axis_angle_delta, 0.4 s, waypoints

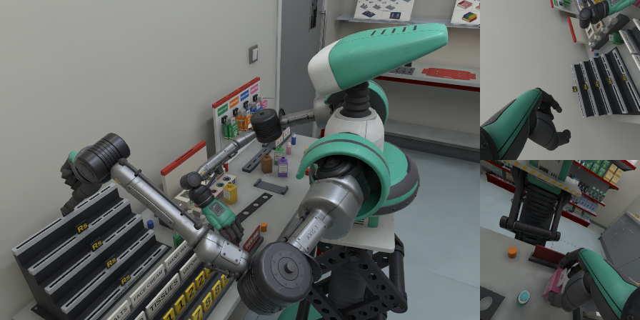R 351 77 885, -9 -18 -98, -93 37 1, 47, tips 15 16 124, 21 78 125, 4 78 125, -12 73 121, -28 75 109. L 536 452 1250, 64 27 -72, -38 92 1, 24, tips 15 -20 124, 15 -74 126, 6 -43 74, -10 -40 66, -22 -39 59. Base. Camera 12 887 1675, 30 -81 -51, -94 -33 -3

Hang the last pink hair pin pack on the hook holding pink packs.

right position: 0.0 0.0 1.2; rotation: -0.32 0.39 0.86 0.7; gripper: 3.2; thumb: 0.0 1.1 -0.1; index: 0.0 -0.6 0.0; middle: 0.0 -0.3 -0.1; ring: 0.0 -0.1 0.0; little: 0.0 -0.1 0.0
left position: 0.0 0.0 0.0; gripper: 2.4; thumb: 0.0 0.0 0.0; index: 0.0 0.0 -0.1; middle: 0.0 -0.1 0.0; ring: 0.0 0.0 -0.1; little: 0.0 0.0 0.0
base: 0.0 0.0 0.0
